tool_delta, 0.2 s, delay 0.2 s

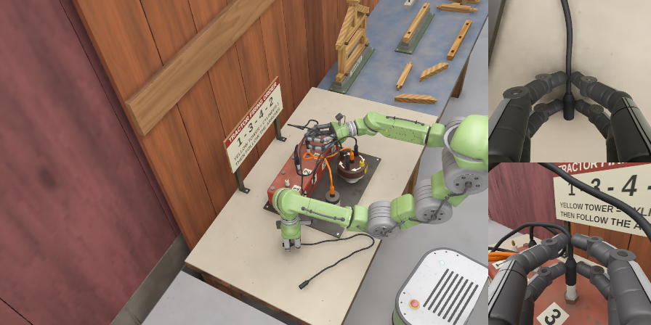R 48 1255 1251, -98 1 -18, -18 0 98, 2, tips 19 -8 148, 18 10 148, -18 14 147, -18 -12 146. L -53 1415 896, 0 100 0, -7 0 -100, 3, tips 18 8 149, 18 -11 148, -18 -15 147, -18 14 147. Base. Camera 1423, -12 73 68, 99 16 0

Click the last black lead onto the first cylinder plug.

R500500500500500500498t500516492i500479490m500482492r500516493 L501499505500500500497t500483492i500522490m500520493r500482493 B500500500
